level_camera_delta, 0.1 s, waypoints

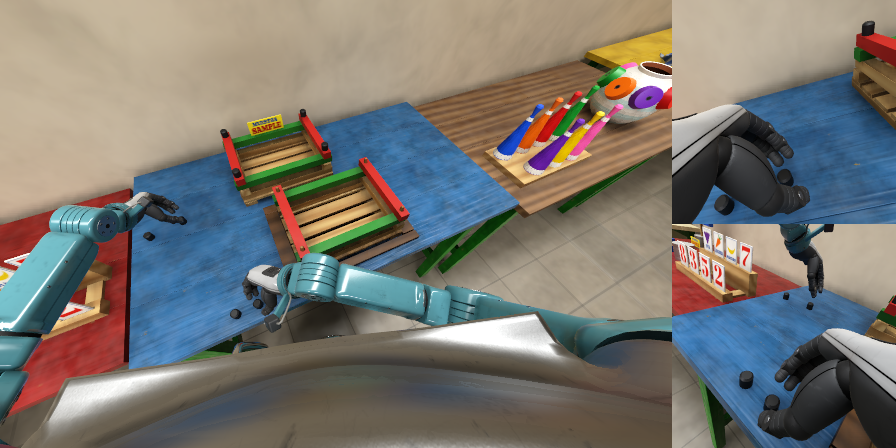R -180 536 121, -33 88 -34, -72 0 69, 37, tips 15 21 125, 21 72 125, 4 72 125. L -462 531 366, 33 90 26, 63 -1 -78, 36, tips 15 -21 124, 21 -72 126, 4 -73 125. Base. Camera 609, 0 85 53, 100 0 0

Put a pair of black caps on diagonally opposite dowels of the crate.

R496512493500500500501t500500500i500500500m500501500 L487517501504487496499t500500500i500499500m500501500 B500500500
